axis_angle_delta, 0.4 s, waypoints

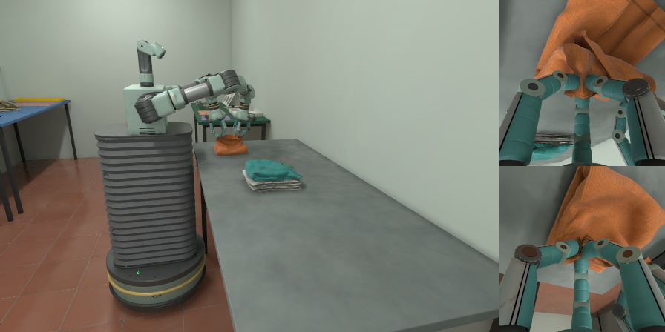R 495 62 95, -15 6 -99, -99 -2 15, 4, tips 0 -12 144, 7 4 143, -8 4 143. L 396 59 95, 25 -12 -96, 47 88 1, 5, tips 0 12 143, 10 -5 143, -7 -4 142. Base. Camera 156 -1557 473, 23 92 -32, 97 -23 2

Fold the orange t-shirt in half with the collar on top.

right position: 0.0 1.7 -1.8; rotation: 0.99 0.10 -0.05 0.8; gripper: 1.2; thumb: 0.0 1.9 -1.2; index: -2.3 -1.3 -1.7; middle: 2.3 -1.3 -1.8
left position: -0.1 1.8 -1.8; rotation: 0.69 0.59 -0.41 0.5; gripper: 0.8; thumb: 0.0 -1.8 -1.1; index: -2.3 1.2 -1.7; middle: 2.1 1.1 -1.5
base: 0.0 0.0 0.0
